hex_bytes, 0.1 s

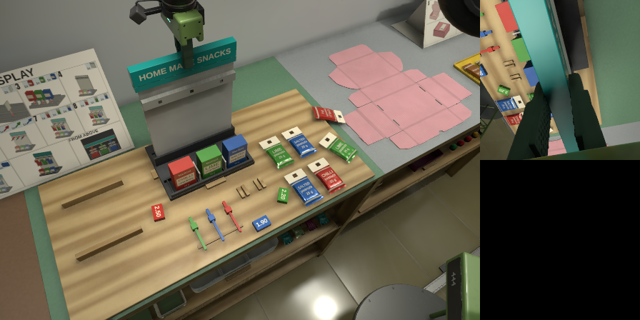R -100 469 587, 0 100 0, -49 0 87, 20. Base. Camera 806, 4 82 57, 100 -5 0

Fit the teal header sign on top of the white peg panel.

80080281F800800800E80800800800
